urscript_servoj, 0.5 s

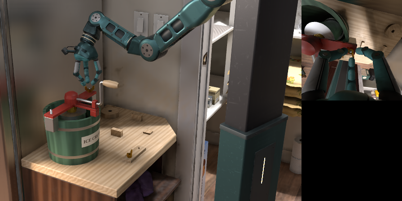R joints -15 39 72 40 -100 117, 546 203 265, -7 0 -100, 1 -100 0, 24, tips 0 -21 152, 18 10 153, -17 10 152. Torso joints 820. Base. Camera -929 1229 941, 67 -63 -39, -67 -74 2
servoj([-0.2687, 0.6876, 1.2536, 0.6995, -1.7426, 2.0467])
rq_move(213)
set_thumb([0.000, -0.021, 0.152])
set_index([0.018, 0.010, 0.153])
set_middle([-0.017, 0.010, 0.152])
set_torso([0.820])
set_base([0.000, 0.000, 0.0000])

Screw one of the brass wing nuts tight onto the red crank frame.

servoj([-0.2785, 0.8761, 0.8429, 0.7197, -2.0045, 1.3792])
rq_move(212)
set_thumb([0.000, -0.020, 0.152])
set_index([0.018, 0.011, 0.152])
set_middle([-0.018, 0.010, 0.152])
set_base([0.000, 0.000, 0.0004])
